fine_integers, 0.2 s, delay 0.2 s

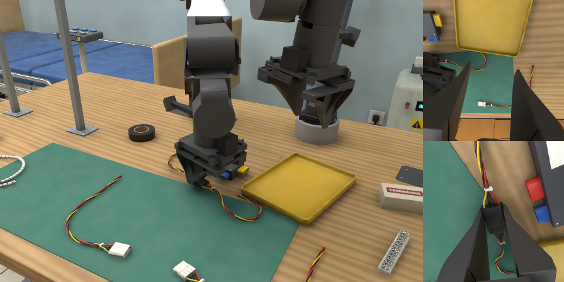R 343 -96 22, -2 0 -100, -98 18 2, 23. L 265 83 162, 5 -11 -99, 22 97 -9, 50. Camera 805 279 393, -72 -53 -45, -59 81 0
34280,-9586,2239,19966,-24022,-199,2284,26470,8281,16196,3309,30587,-1529,5000

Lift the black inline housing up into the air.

34625,-8444,6471,22212,-24353,-2359,1279,29018,8867,17634,8269,26789,-4954,5000
